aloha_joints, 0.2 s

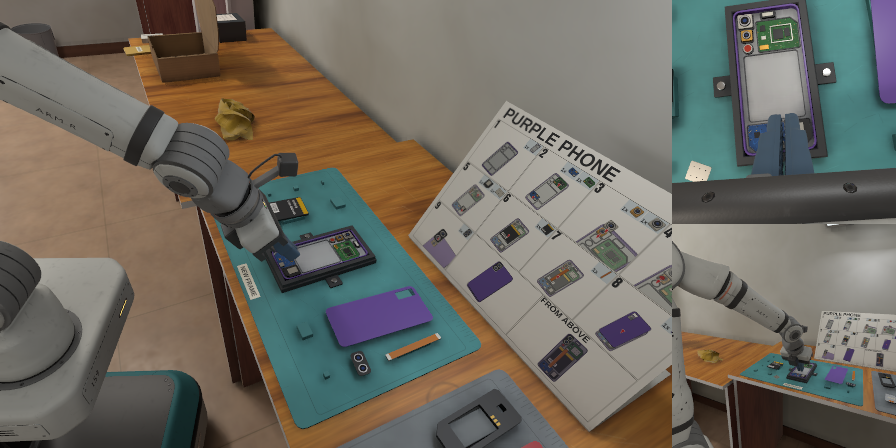R joints 3 -4 126 24 30 -40, 517 24 49, 50 18 -85, 33 -94 -1, 2. Torso joints 280. Base. Camera 529 -441 513, 9 75 -66, 100 -7 6
[0.048, -0.062, 2.193, 0.420, 0.526, -0.701, 0.02, 0.280, 0.000, 0.000, 0.000]

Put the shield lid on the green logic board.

[-0.078, -0.093, 2.199, 0.167, 0.549, -0.286, 0.07, 0.280, 0.000, 0.000, 0.000]
